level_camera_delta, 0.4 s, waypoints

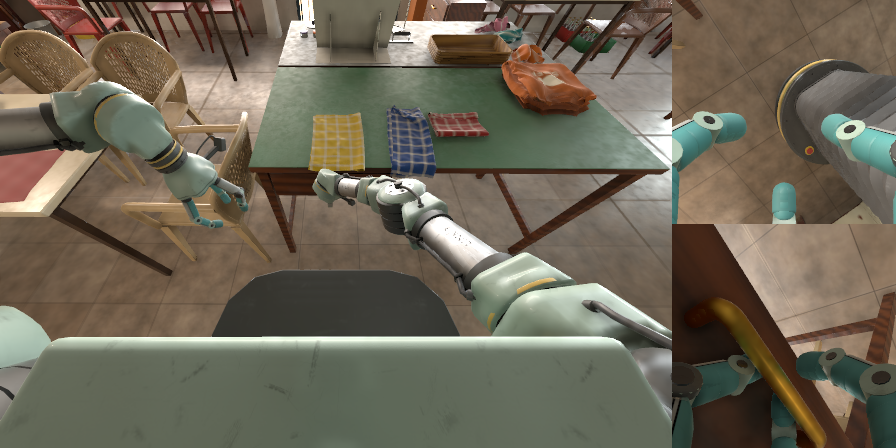R -21 701 579, 0 84 55, -87 27 -42, 22, tips 0 -20 145, 16 9 145, -16 9 145. L -252 429 307, 26 96 0, 96 -26 -1, 60, tips 0 38 147, 33 -19 147, -33 -19 147. Base. Head 0 58. Camera 1389, 0 85 53, 100 0 0

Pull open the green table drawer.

R501502500500500500493t500528483i467481476m532481475 L500500501500500500501t500500500i500500500m500500500 B500500500 E499499
